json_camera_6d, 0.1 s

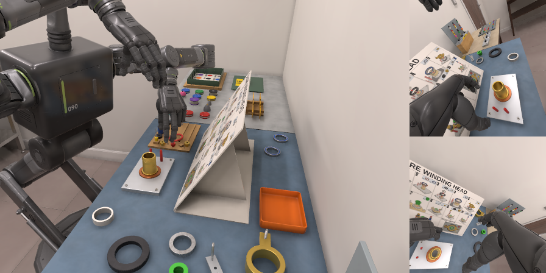R -143 -139 647, -4 87 50, 87 27 -41, 96, tips 15 -12 123, 21 106 124, 4 106 125, -13 107 122, -28 104 102. L -120 -14 848, -11 90 41, -38 -42 82, 73, tips 16 -4 124, 24 -91 126, 6 -91 125, -10 -40 66, -22 -39 60. Base. Camera 533, 3 -87 -50
{"right": {"position": [-0.143, -0.139, 0.647], "rotation": [0.490, -0.420, 0.764, 0.871, 0.272, -0.409], "gripper": 0.096, "thumb": [0.015, -0.012, 0.123], "index": [0.021, 0.106, 0.124], "middle": [0.004, 0.106, 0.125], "ring": [-0.013, 0.107, 0.122], "little": [-0.028, 0.104, 0.102]}, "left": {"position": [-0.120, -0.014, 0.848], "rotation": [-0.917, 0.064, -0.393, -0.382, -0.422, 0.822], "gripper": 0.073, "thumb": [0.016, -0.004, 0.124], "index": [0.024, -0.091, 0.126], "middle": [0.006, -0.091, 0.125], "ring": [-0.010, -0.040, 0.066], "little": [-0.022, -0.039, 0.060]}, "base": [0.000, 0.000, 0.000]}

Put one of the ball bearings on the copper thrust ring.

{"right": {"position": [-0.143, -0.140, 0.648], "rotation": [0.490, -0.417, 0.766, 0.871, 0.272, -0.409], "gripper": 0.096, "thumb": [0.015, -0.012, 0.123], "index": [0.021, 0.106, 0.124], "middle": [0.004, 0.106, 0.125], "ring": [-0.013, 0.107, 0.122], "little": [-0.028, 0.104, 0.102]}, "left": {"position": [-0.090, -0.046, 0.886], "rotation": [-0.935, 0.047, -0.352, -0.337, -0.434, 0.836], "gripper": 0.067, "thumb": [0.015, -0.009, 0.124], "index": [0.024, -0.089, 0.126], "middle": [0.006, -0.089, 0.125], "ring": [-0.010, -0.041, 0.066], "little": [-0.021, -0.039, 0.060]}, "base": [0.000, 0.000, 0.000]}
